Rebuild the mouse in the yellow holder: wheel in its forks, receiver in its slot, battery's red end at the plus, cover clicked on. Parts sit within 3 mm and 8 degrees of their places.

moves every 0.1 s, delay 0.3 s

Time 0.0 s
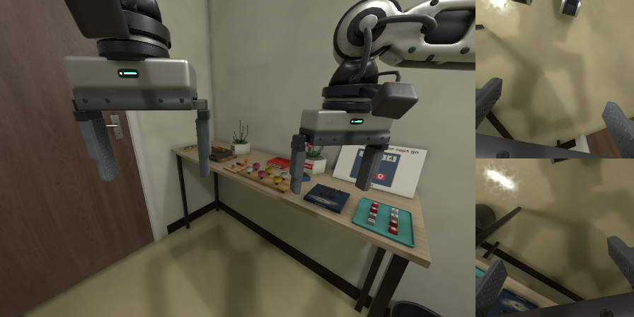C519 R539534311500600500400500491110e599493274 L474522298500600500400500491110e415481260 E495519

hold
B503500503
B510500509
B520500518
B530501528
B539501536
R499500501 B546502543
B553502550
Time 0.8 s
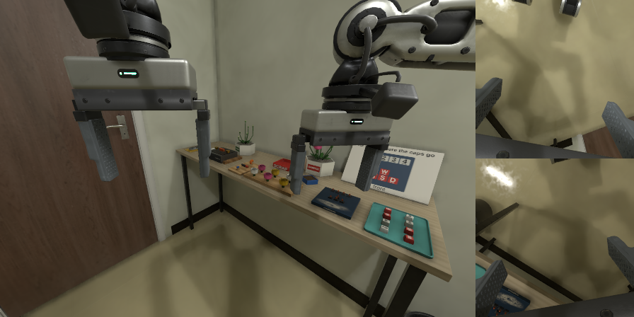C519 R539534311500600500400500491110e600493271 L474522298500600500400500491110e415481259 E495519

L499500500 B558503555
R499501501 B562504558
L499500500 B565504561
B567504563
B566504562
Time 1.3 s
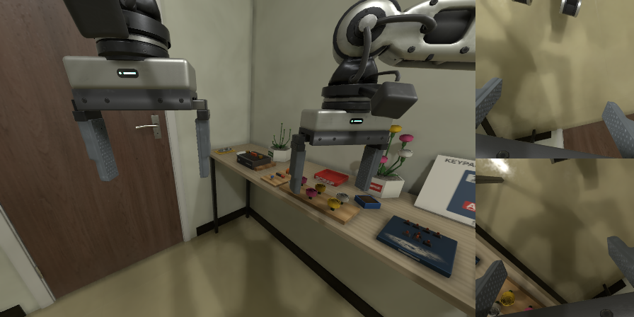C519 R539534311500600500400500491110e601493268 L474522298500600500400500491110e416481258 E495519

B564504560
B561503558
B557503554
B551502548
B543502541
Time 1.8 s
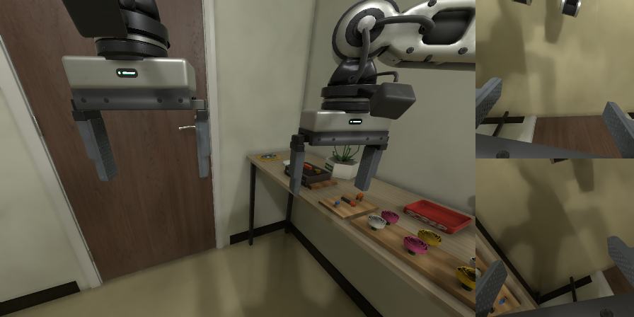C519 R539534311500600500400500491110e601493268 L474522298500600500400500491110e416481258 E495519

B535501533
B527501525
R501499499 B517500517
L501500499 B508500507
R501499498 B505500498
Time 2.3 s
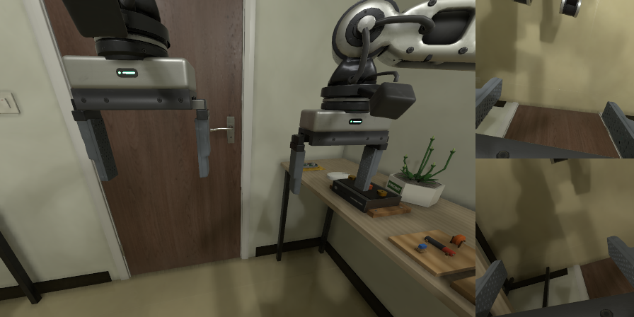C519 R539534311500600500400500491110e600492271 L474522298500600500400500491110e415481259 E495519

B510500488
B520499479
B531499470
R501501501 B539499463
L500500502 B546498455
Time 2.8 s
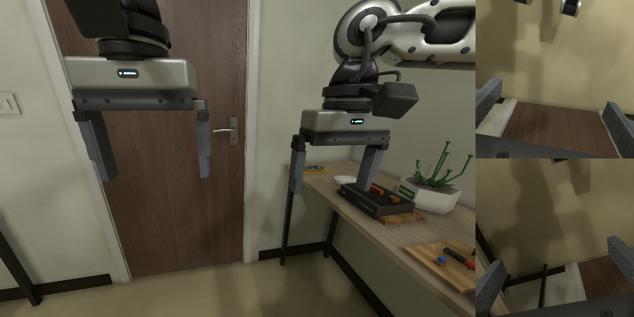C519 R539534311500600500400500491110e599493274 L474522298500600500400500491110e414481258 E495519

L501500501 B552497448
B558497442
B562497438
B565496435
R501500500 B567496433
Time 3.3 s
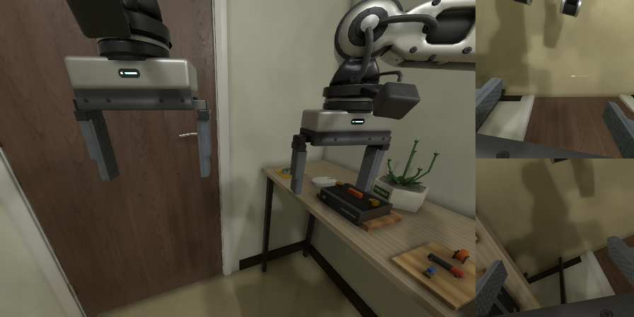C519 R539534311500600500400500491110e599493273 L474522298500600500400500491110e414481255 E495519

B567496433
B566496433
B564496435
B561496438
B557497443
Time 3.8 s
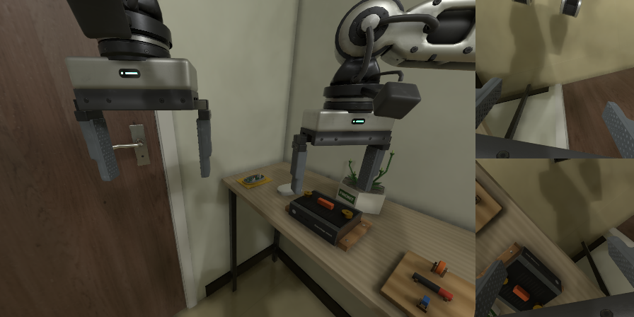C519 R540534311500600500400500491110e599493272 L474522298500600500400500491110e414481254 E495519

B551497449
B544498455
B537499463
B529499471
R499500500 B520500480
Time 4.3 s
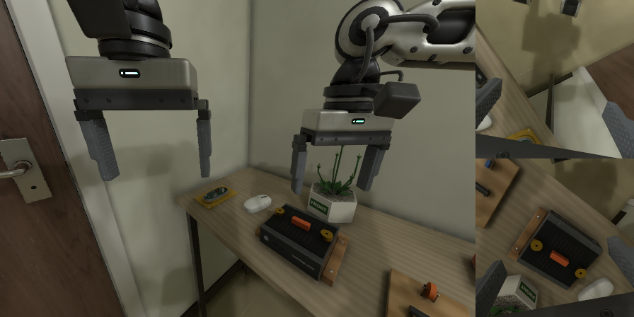C519 R540534311500600500400500491110e599493272 L474522298500600500400500491110e414481256 E495519

B511500489
B503500495
R499499499 L499500499 B500500493
B499500484
B500500475
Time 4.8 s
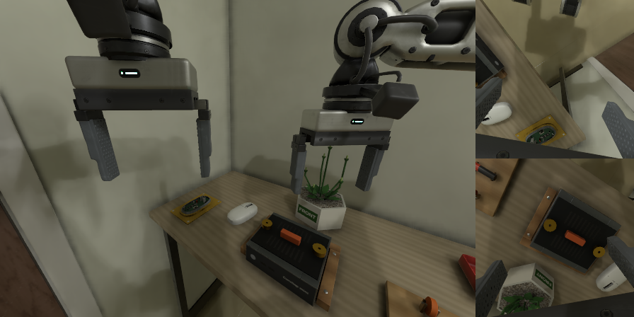C519 R539534311500600500400500491110e599493273 L474522298500600500400500491110e415481259 E495519

R501500500 L501500500 B501500466
R501500500 B501500458
B500500451
B500500444
L501500500 B500500438
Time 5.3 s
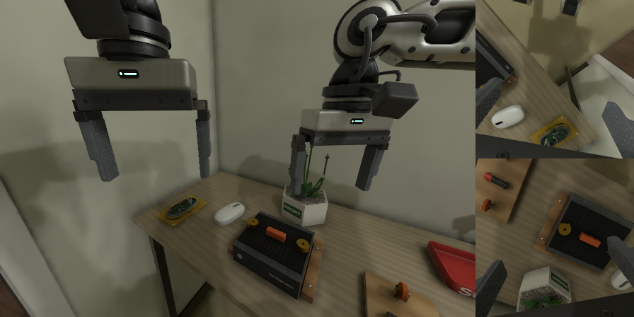C519 R539534311500600500400500491110e598493275 L474522298500600500400500491110e414481258 E495519

B500500433
R501500500 B500500429
B500500425
B500500422
B500500421
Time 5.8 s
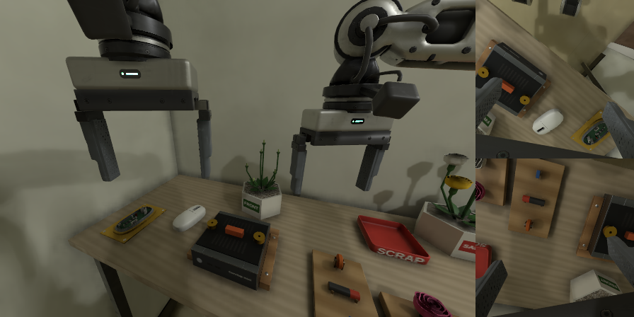C519 R539534311500600500400500491110e598493276 L474522298500600500400500491110e414481257 E495519

B500500420
B500500421
B500500423
B500500425
B500500428
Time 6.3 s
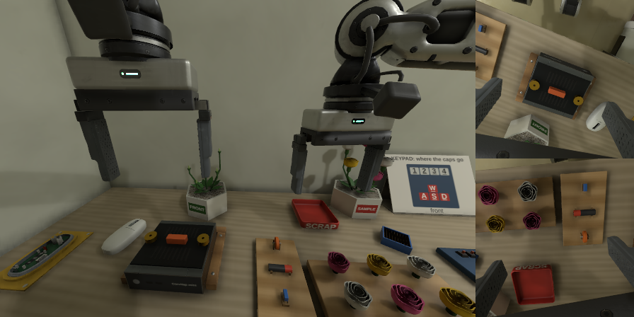C519 R540534311500600500400500491110e598493277 L474522298500600500400500491110e413481257 E495519

B500500433
B500500438
B500500444
B500500451
R499500500 B500500458
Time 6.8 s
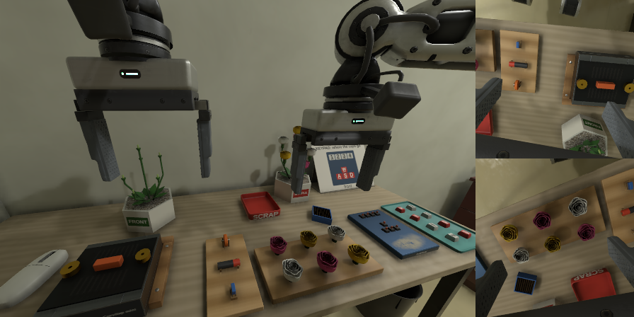C519 R540534311500600500400500491110e598493276 L474522298500600500400500491110e414481258 E495519

L499500500 B500500466
B500500474
B500500483
R499500500 B500500492
hold
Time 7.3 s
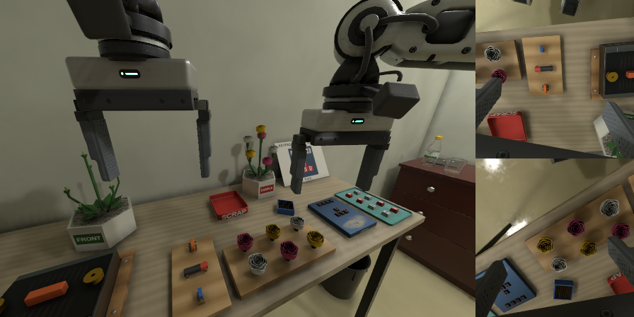C519 R539534311500600500400500491110e599493275 L474522298500600500400500491110e414481259 E495519

L499500500
hold
hold
hold
E512505
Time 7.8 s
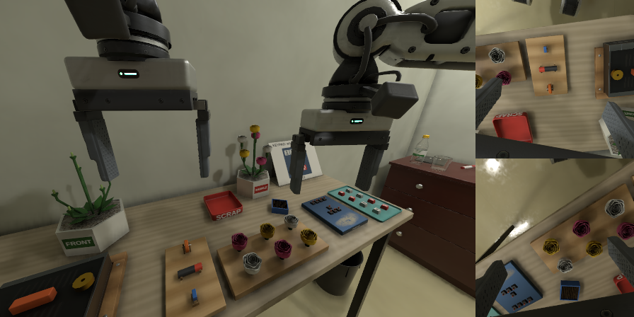C519 R539534311500600500400500491110e599493274 L474522298500600500400500491110e414481260 E495519

E538517
E571533
E601547
E619556
E620556
E604549
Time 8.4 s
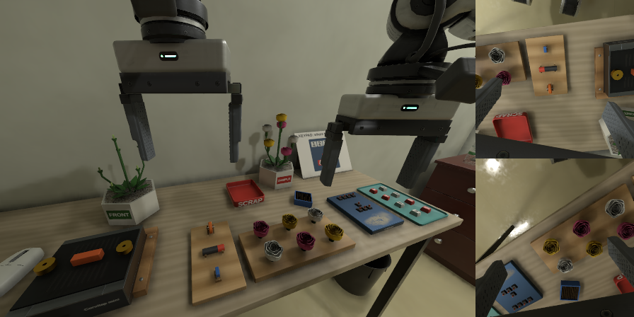C526 R559531299500600500401500516110e608490248 L492519303500600500401500516110e425478281 E510526

E573534
hold
hold
hold
hold
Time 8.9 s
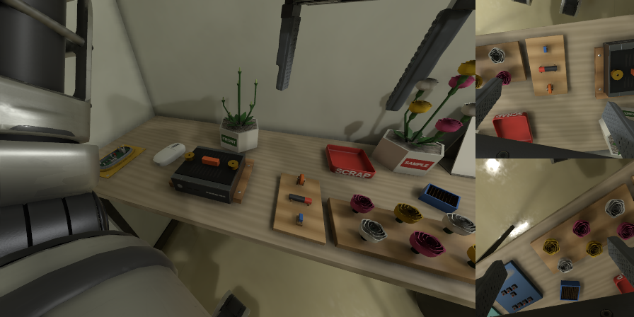C540 R586526264500600500422500562110e604485195 L530514300500600500422500562110e461473313 E539540

hold
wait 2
L503511504500487500460
L506522509500475500460
L506526511500470500460e501499499
L506527511500468500486e501498497
